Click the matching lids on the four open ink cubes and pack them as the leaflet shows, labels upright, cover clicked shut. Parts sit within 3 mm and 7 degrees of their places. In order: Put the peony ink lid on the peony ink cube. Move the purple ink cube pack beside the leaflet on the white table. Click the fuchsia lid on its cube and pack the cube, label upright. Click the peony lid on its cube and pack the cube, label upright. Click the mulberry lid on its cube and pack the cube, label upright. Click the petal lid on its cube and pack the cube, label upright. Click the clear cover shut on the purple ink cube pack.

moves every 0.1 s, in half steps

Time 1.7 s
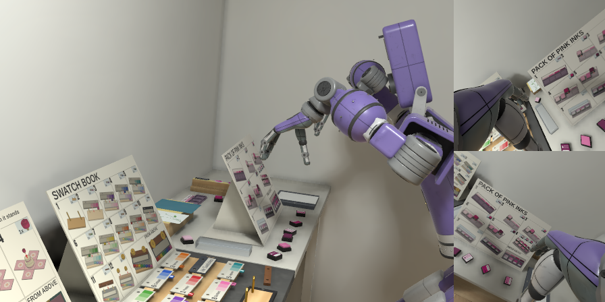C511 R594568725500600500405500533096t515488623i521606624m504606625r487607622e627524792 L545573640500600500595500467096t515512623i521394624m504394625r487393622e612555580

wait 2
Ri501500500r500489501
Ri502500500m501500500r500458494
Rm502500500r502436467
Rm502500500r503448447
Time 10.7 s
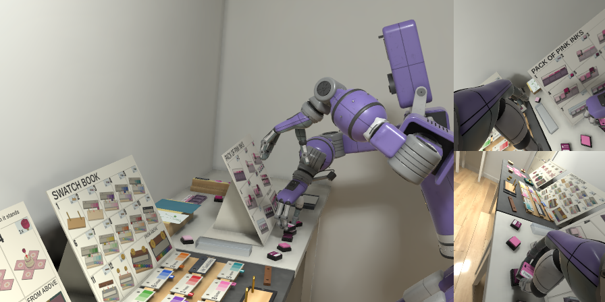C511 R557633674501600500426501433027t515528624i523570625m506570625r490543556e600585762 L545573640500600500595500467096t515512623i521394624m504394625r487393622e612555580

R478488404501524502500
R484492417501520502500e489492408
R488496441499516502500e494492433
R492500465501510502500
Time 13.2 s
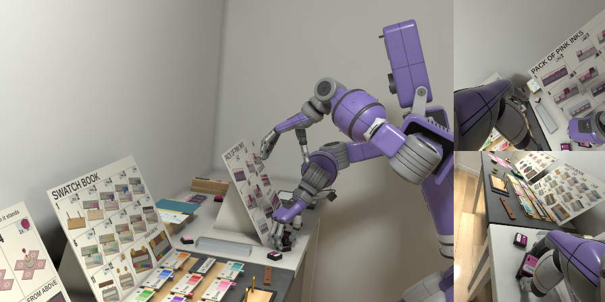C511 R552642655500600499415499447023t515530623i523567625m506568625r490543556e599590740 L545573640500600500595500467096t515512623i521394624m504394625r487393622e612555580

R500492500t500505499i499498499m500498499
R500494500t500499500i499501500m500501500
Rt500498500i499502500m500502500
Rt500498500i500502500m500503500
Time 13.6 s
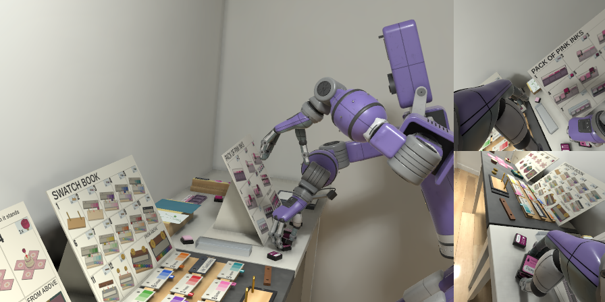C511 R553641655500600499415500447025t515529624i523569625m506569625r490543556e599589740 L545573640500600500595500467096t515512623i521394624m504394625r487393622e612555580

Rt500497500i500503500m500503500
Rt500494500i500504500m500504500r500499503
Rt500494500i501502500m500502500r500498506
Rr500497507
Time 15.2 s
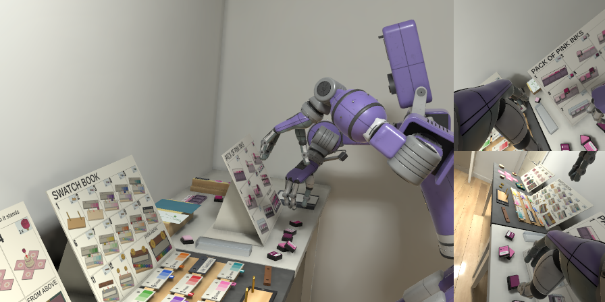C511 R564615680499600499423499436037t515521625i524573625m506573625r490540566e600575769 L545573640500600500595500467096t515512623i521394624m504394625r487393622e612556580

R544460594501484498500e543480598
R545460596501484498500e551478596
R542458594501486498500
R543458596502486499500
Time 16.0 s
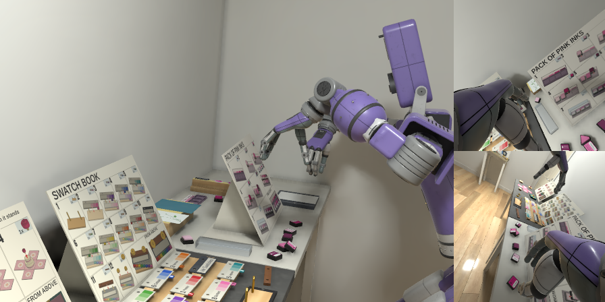C511 R581598718499600499438499422037t515521625i524573625m506573625r490540566e627567806 L545573640500600500595500467096t515512623i521394624m504394625r487393622e612556580

R542460594501486498500
R542460594499486498500e591484545
R540462586499486498500
R535466573500488500500
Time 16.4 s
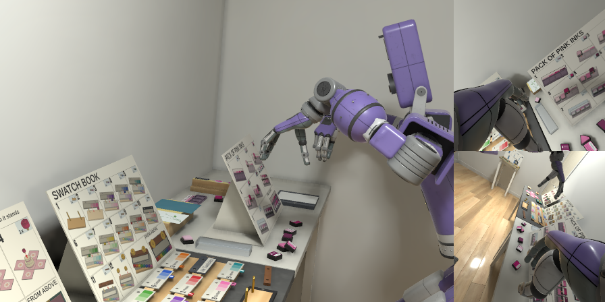C511 R592589740499600499448499415037t515521625i524573625m506573625r490540566e646565816 L545573640500600500595500467096t515512623i521394624m504394625r487393622e612556580

R523478552501492498500
R513488532501494498500
R504496515
hold
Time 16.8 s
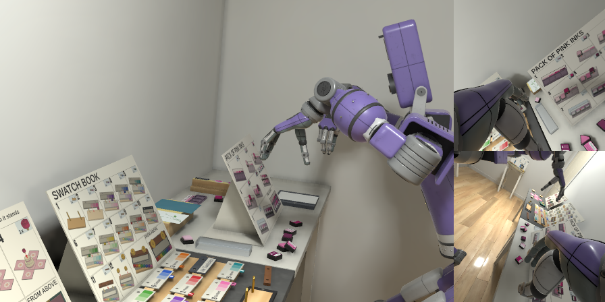C511 R595585748500600500452500412037t515521625i524573625m506573625r490540566e653564819 L545573640500600500595500467096t515512623i521394624m504394625r487393622e612555580

R500500500
hold
hold
B501498506
B503493515
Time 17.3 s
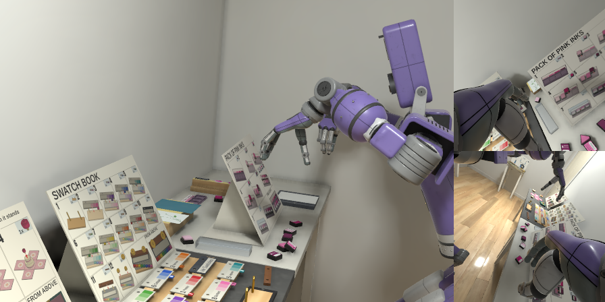C511 R595585747500600500452500412037t515521625i524573625m506573625r490540566e652564819 L545573639500600500595500468096t515512623i521394624m504394625r487393622e613555580

B505488527
B507483537
B509479547
B511476555
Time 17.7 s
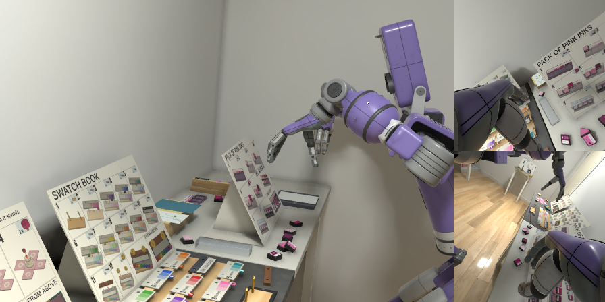C511 R589585746500600500462500408037t515521625i524573625m506573625r490540566e638564823 L551573633500600500598500478096t515512623i521394624m504394625r487393622e624555581

B513472564
B514469571
B515468575
B516467578
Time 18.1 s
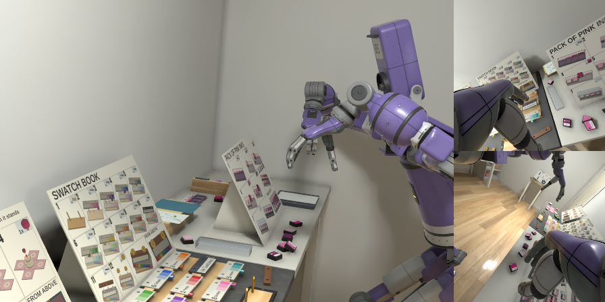C511 R577585741500600500481500402037t515521625i524573625m506573625r490540566e610564826 L563573623500600500600500498096t515512623i521394624m504394625r487393622e646556587

B517466580
B517465581
B516466578
B515468573
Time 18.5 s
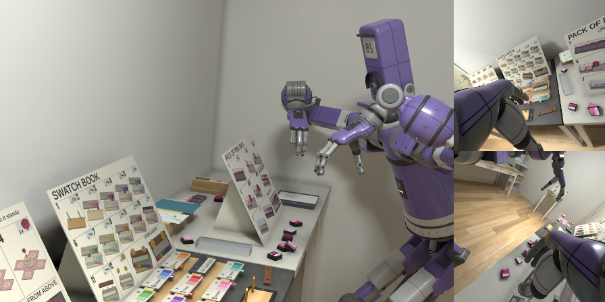C511 R565585733500600500506500400037t515521625i524573625m506573625r490540566e577564823 L580573615500600500597500522096t515512623i521394624m504394625r487393622e669556599

B514470568
B513473563
B511476556
B509479548
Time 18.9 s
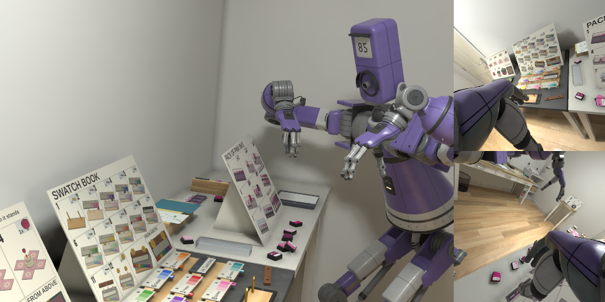C511 R557585724500600500525500403037t515521625i524573625m506573625r490540566e551564815 L594573611500600500591500541096t515512623i521394624m504394625r487393622e685556612

B507483538
B505488529
B503493517
hold
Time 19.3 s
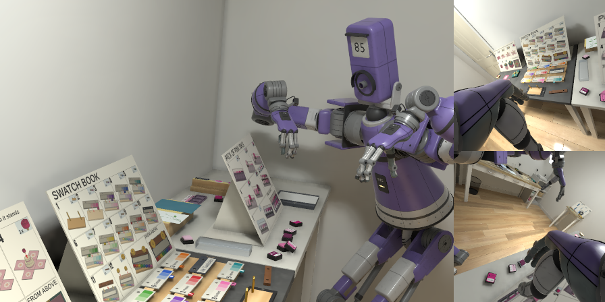C511 R555585719500600500533500406037t515521625i524573625m506573625r490540566e540564809 L601573610500600500587500548096t515512623i521394624m504394625r487393622e692556620

hold
B500500500
Rt501498500i500502501m500499500
Rt500491501i498511502m499489494
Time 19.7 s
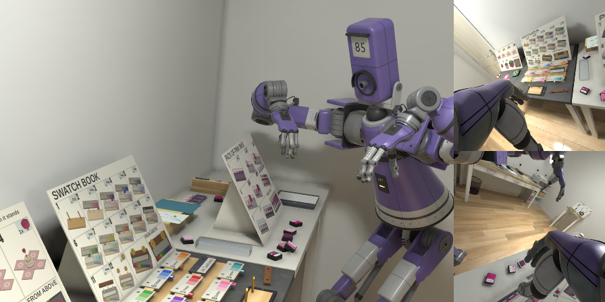C511 R555585719500600500533500406037t515521625i524573625m506573625r490540566e540564809 L602573610500600500587500549096t515512623i521394624m504394625r487393622e692555620

Rt500480501i496523501m499476477
Rt500472499i494526499m500473458
Rt500475497i494522496m500482460
Rm500494477
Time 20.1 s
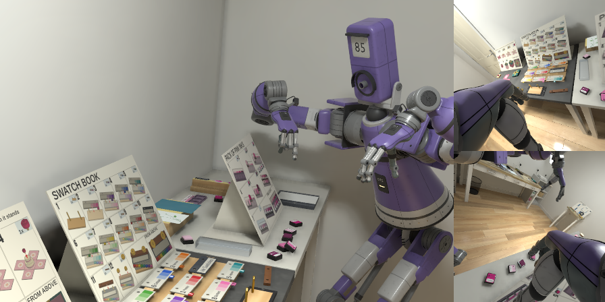C511 R555585719500600500533500406059t515498625i519598626m505545593r490540566e540564809 L602573610500600500587500549096t515512623i521394624m504394625r487393622e692555620

Ri497504498m501499490
Rm501500495
Rm501501496
hold
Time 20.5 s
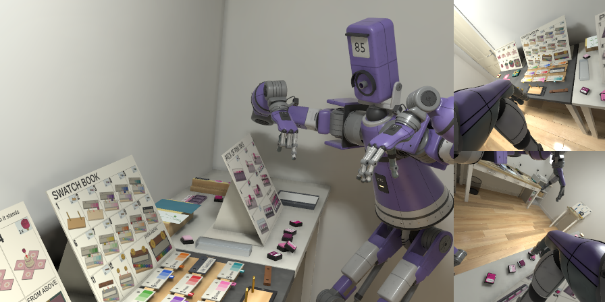C511 R555585719500600500533500406070t515488623i515602625m506543575r490540566e540564809 L602573610500600500587500549096t515512623i521394624m504394625r487393622e692555620

hold
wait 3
R497490501t500510502i500496501
R493478503500502500500t500516502i500491501
R482462510500508500500t501516499i500490500
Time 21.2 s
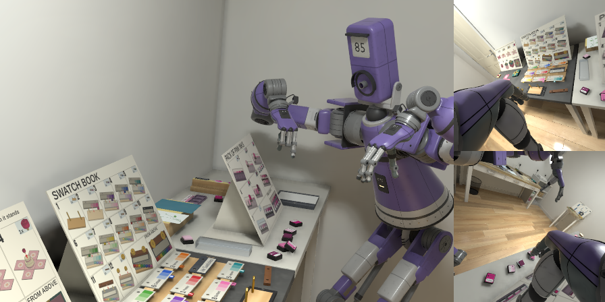C511 R554583719500600500533500406059t515495624i515595627m506544574r490540566e540564809 L602573610500600500587500549096t515512623i521394624m504394625r487393622e692555620

R466450516500514500500t500512494
R443448525500520500500t500511487
R423454534500526500500t501511485i500496491
R410464539500532500500t500505491i500490483
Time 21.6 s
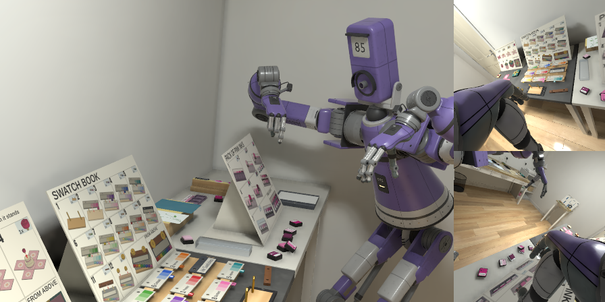C511 R542573724501600500519500402039t516512613i515588624m506544574r490540566e541560811 L602573610500600500587500549096t515512623i521394624m504394625r487393622e692555620

R406478542502532501500t500503495i500490485
R408492543502530501500t500506497i500494498m500500499r500500499e511494519
R407504544501528503500t500501498i500500498m500499500r500499500e513496520
R410520544499524502500t500502500i501497498r500500499
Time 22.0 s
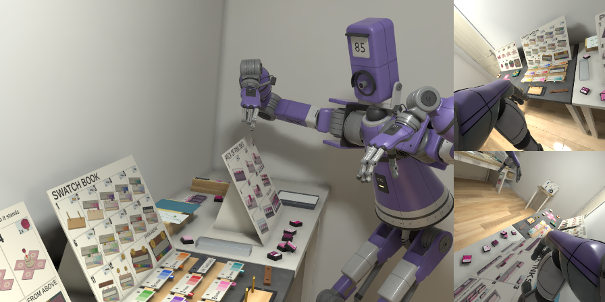C511 R522570733500600500496500400028t516518607i515578614m506544574r490540566e544560816 L602573610500600500587500549096t515512623i521394624m504394625r487393622e692555620

R412536543499520502500t500507499i502490492m500500497r500500498
R418550542502516501500t500499500i500500497m500501500r500501500
R423560541502514501500t500503498i500498498m500500499r500500499
R431570541502510501500t500495500i499506501m500500502r500500502
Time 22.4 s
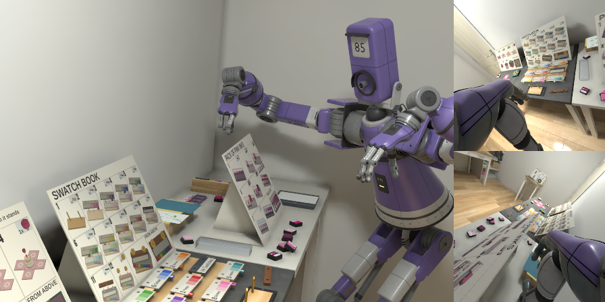C511 R506578741501600500485500401024t516520607i516573607m506544573r490540565e546563819 L602573610500600500587500549096t515512623i521394624m504394625r487393622e692555620

R437574542499508502500r500500501
R441578540499508502500r500500501
R446580539502506501500i500501500
R452586538502506501500
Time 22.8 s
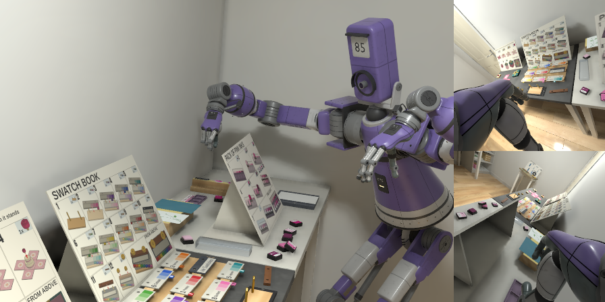C511 R491597751501600500478500402029t516516607i516578608m506544574r490540566e547568821 L602573610500600500587500549096t515512623i521394624m504394625r487393622e692555620

R458586535499506502500e504516505
R463592531499506502500e506514506
R471594526
R478598519502504501500
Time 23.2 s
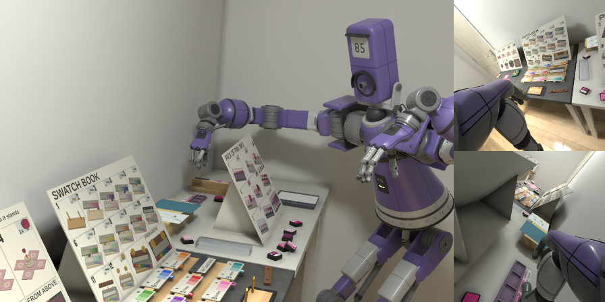C511 R483616758500600499475500403029t516516607i516578608m506544574r490540566e548572821 L602573610500600500587500549096t515512623i521394624m504394625r487393622e692555620

R484600513
R489590510
R494574506
R499550502
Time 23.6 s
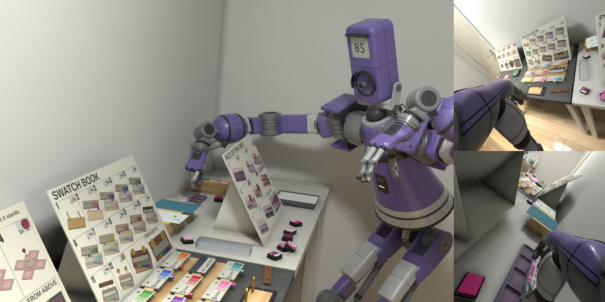C511 R481635760500600500474500403029t516516607i516578608m506544574r490540566e548578819 L602573610500600500587500549096t515512623i521394624m504394625r487393622e692555620

R500532500500502500500
R500514500
hold
R500500500
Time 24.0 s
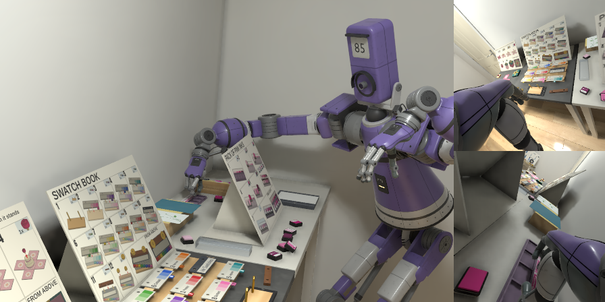C511 R481640760500600500473500404029t516516607i516578608m506544574r490540566e548580819 L602573610500600500587500549096t515512623i521394624m504394625r487393622e692555620

hold
R500502500
R500512500
R500522500
R500524500
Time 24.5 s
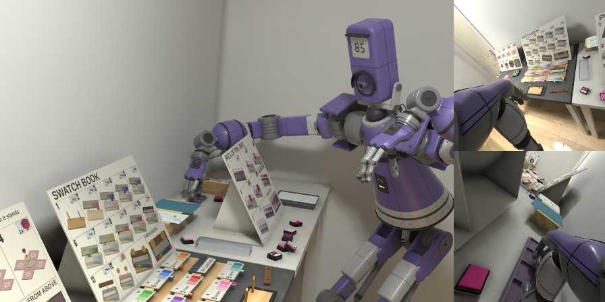C511 R481643760500600500473500404029t516516607i516578608m506544574r490540566e548581818 L602573610500600500587500549096t515512623i521394624m504394625r487393622e692555620

R500520500
R500514500
R500510500
hold
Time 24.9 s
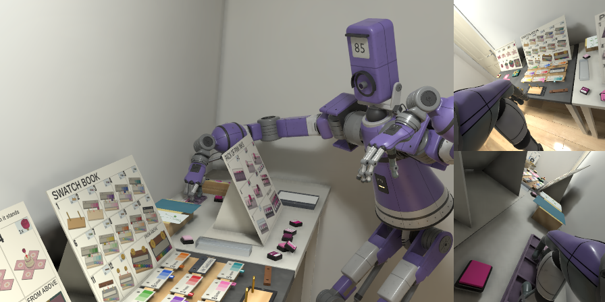C511 R481646760500600500473500404029t516516607i516578608m506544574r490540566e547582818 L602573610500600500587500549096t515512623i521394624m504394625r487393622e692555620

hold
Rt501504499i501497500
Rt501507499i501495500
hold
Ri500495500
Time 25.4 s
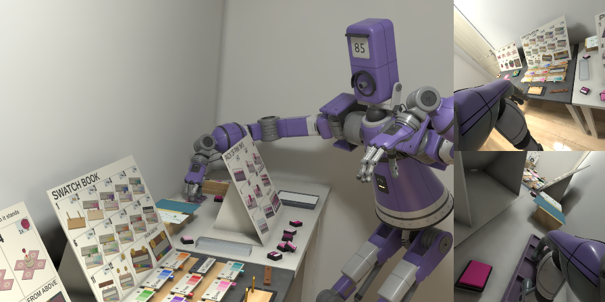C511 R481646760500600500473500404022t517521606i517574608m506544574r490540566e547582818 L602573610500600500587500549096t515512623i521394624m504394625r487393622e692555620

Rt500497500i500499499
Rt500501499i501495498m500500499r500500499
Rt500507498i501492497m500500497r500500497
Rt500507498
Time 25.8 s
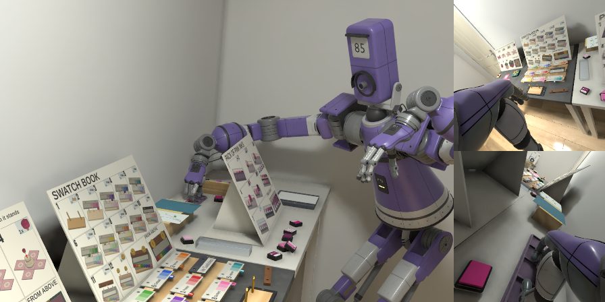C511 R481646760500600500473500404023t517520606i517572607m506544574r490540565e547582818 L602573610500600500587500549096t515512623i521394624m504394625r487393622e692555620

Rt500509498i501492498m500500497r500500497
R500496500i501491498m500500497r500500497
R500490500t501510497i502490497m500500497
R500482500t501511497i502489496m500500497r500500497
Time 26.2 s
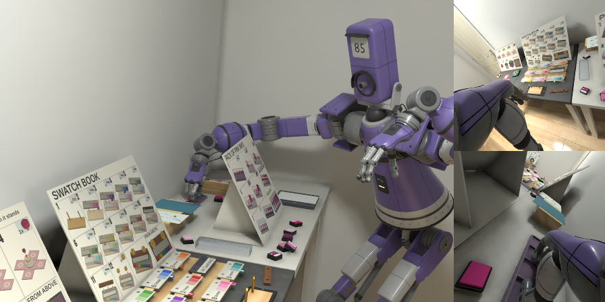C511 R481645760500600500473500404022t517520607i517572608m506544569r490540561e547582818 L602573610500600500587500549096t515512623i521394624m504394625r487393622e692555620

R500476500
R503458502t501512496i502487495m500500497r500501497
R507438504
R513418506e512466522
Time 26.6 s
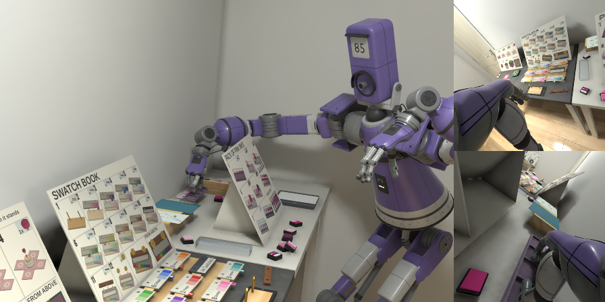C511 R481636760500600500473500404022t517520607i517572608m506544566r490541558e548579820 L602573610500600500587500549096t515512623i521394624m504394625r487393622e692555620

R520408510m500501497r500501498e514460526
R523400513e516460527
R526404515
R528402516
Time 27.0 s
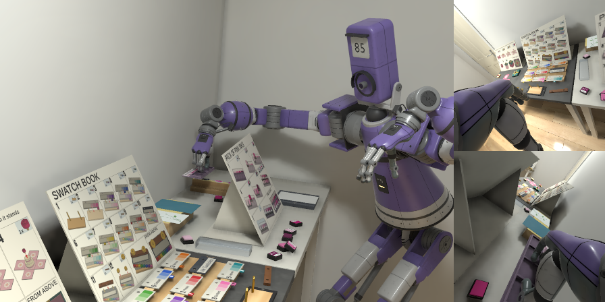C511 R486615763500600500473500404023t517520607i517572608m506545563r490542556e552571826 L602573610500600500587500549096t515512623i521394624m504394625r487393622e692555620

R526404515
R526402515
R528402516
R528402516
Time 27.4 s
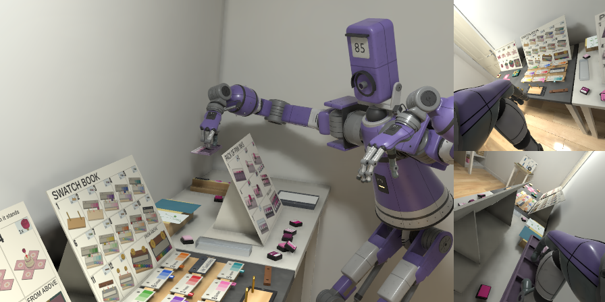C511 R492594766500600500473500404023t517520607i517572608m506545563r490542556e555566829 L602573610500600500587500549096t515512623i521394624m504394625r487393622e692555620

R527404513
R523416512
R518432509
R513452506
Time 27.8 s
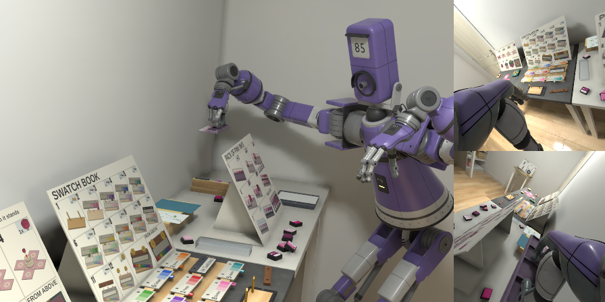C511 R497576769500600500473500404023t517520607i517572608m506545563r490542556e554563829 L602573610500600500587500549096t515512623i521394624m504394625r487393622e692555620

R507472504
R503488502
hold
hold
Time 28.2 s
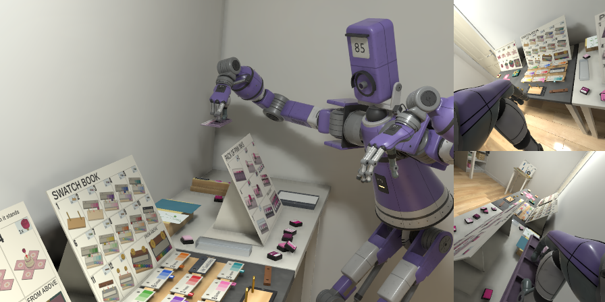C511 R498572770500600500473500404023t517520607i517572608m506545563r490542556e554562828 L602573610500600500587500549096t515512623i521394624m504394625r487393622e692555620

R500500500
R500498500
R500492500e502492501 L500492500e500494500
R500480500499500502500e500486500 L500480500e503478502
R502468501e496484495 L502468501499500502500e508458505
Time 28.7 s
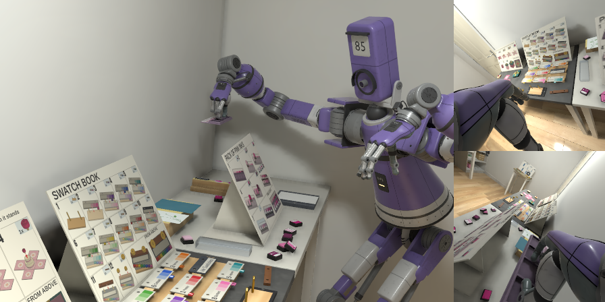C511 R498569770499600500473500404023t517520607i517572608m506545563r490542556e554561828 L602570610500600500587500549096t515512623i521394624m504394625r487393622e692553620

R502456501e494476491 L502458501e511442509
R500446500e492470487 L500446500e510428511
R500452500e495468490 L500452500e508434510
R500460500e499468494 L500458500e507444507
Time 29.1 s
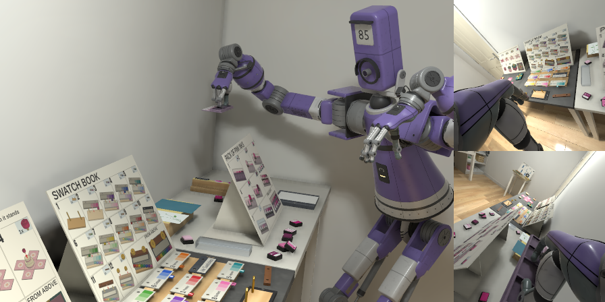C511 R498558770499600500473499404023t517520607i517572608m506545563r490542556e552554826 L602559610499600500587501549096t515512623i521394624m504394625r487393622e694539623

R500458500499500502500e499466494 L500460500e507448507
R500458500e499468494 L500460500499500502500e507448507
R502462501e501466496 L502460501e507448507
R502460501e502462497 L502458501e507444507
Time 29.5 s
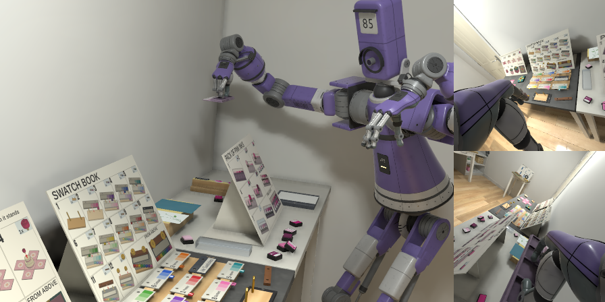C511 R499550770499600499473499404023t517520607i517572608m506545563r490542556e552547825 L602550610499600499587502549096t515512623i521394624m504394625r487393622e696527624

R500454500e502460494 L500456500e508438510
R500458500e502464494 L500460500e508442510
R502466501501500503500e505466496 L502464501e507448507
R502462501e506462494 L502460501e509442508
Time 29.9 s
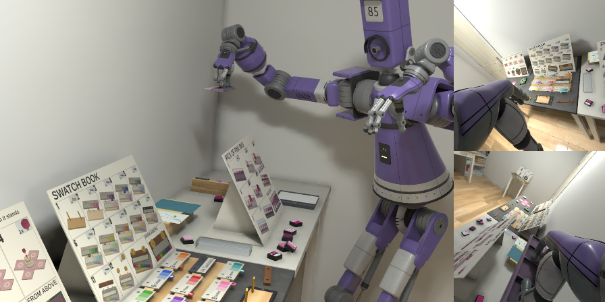C511 R499541770498600499473498404023t517520607i517572608m506545563r490542556e553539823 L602541610499600499587502549096t515512623i521394624m504394625r487393622e697514626

R500456500e505456492 L500458500e508430513
R500458500e505456492 L500460500499500502500e509430515
R500460500e505460489 L500460500e507432514
R500466500e505464484 L500464500500500500500e503434514
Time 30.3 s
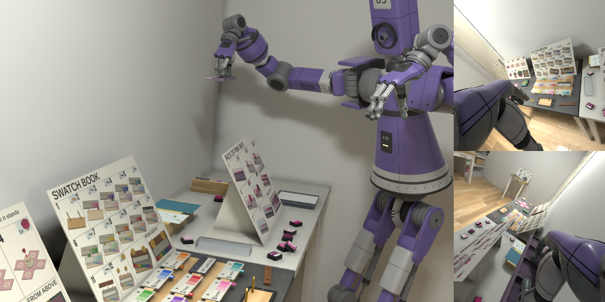C511 R499531770498600499473498404023t517520607i517572608m506545563r490542556e554530821 L603532610498600499587502549096t515512623i521394624m504394625r487393622e699499629

R499472497501500498500e508464484 L498470499e500430514
R497486498e511468483 L497486498501500498500e497434515
R495500497502500497500e505486484 L495498497502500497500e493460507
R495506497e499500487 L497504498e494486501
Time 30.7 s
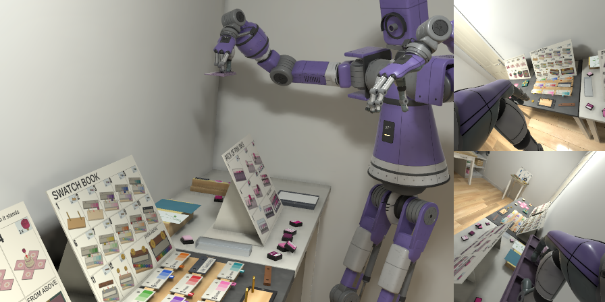C511 R498529770500600500473500404023t517520607i517572608m506545563r490542556e556524818 L602530610501600500587500549096t515512623i521394624m504394625r487393622e698486632

L498510499
hold
hold
hold
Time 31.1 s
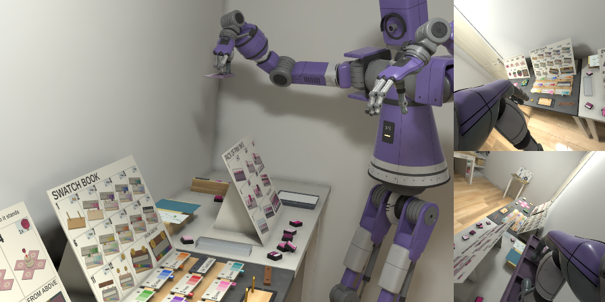C511 R498530770500600500473500404023t517520607i517572608m506545563r490542556e555525817 L602531610500600500587500549096t515512623i521394624m504394625r487393622e697486632

R508504495
R516516487
R529532474498498499500
R543546463
